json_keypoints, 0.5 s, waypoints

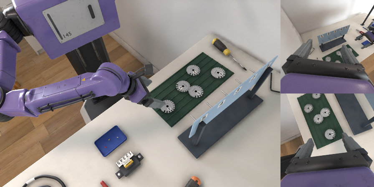R 497 100 930, 9 61 -78, 99 -12 2, 94. L 412 462 1183, 85 -31 -41, -42 -89 -19, 94. Camera 821 -79 1518, -50 20 -84, 51 85 -10
{"right": {"points": [486.6, 26.5, 1023.9, 440.7, 107.0, 928.7, 553.9, 93.4, 930.9]}, "left": {"points": [309.9, 499.3, 1232.3, 388.7, 411.2, 1171.7, 436.2, 512.5, 1193.4]}}

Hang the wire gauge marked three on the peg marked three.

{"right": {"points": [425.6, 143.1, 986.2, 409.5, 254.8, 916.1, 516.3, 215.0, 920.8]}, "left": {"points": [309.5, 499.2, 1232.5, 388.3, 411.0, 1172.0, 435.9, 512.3, 1193.7]}}
